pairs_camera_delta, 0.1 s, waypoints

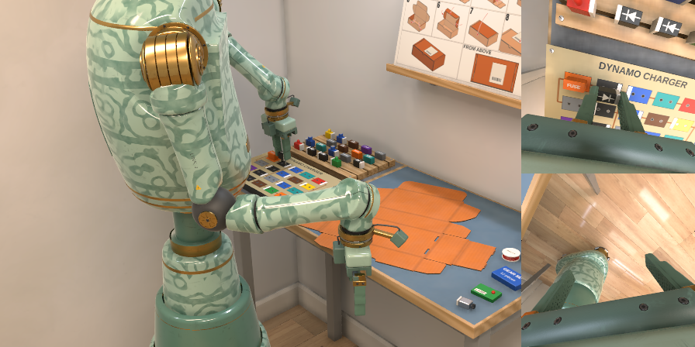R 195 239 1492, 7 90 43, -2 43 -90, 110. L 66 -60 2192, 14 87 47, 59 31 -74, 31. Base. Camera 927, -7 -90 -43

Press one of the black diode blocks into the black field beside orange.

R: position x=+0 y=+0 z=+1 | L: position x=+0 y=+4 z=+0 rotation rx=-0.2 ry=+0.5 rz=+0.2 grip=-30 | base forward=+0 left=+0 turn_left=+0.0
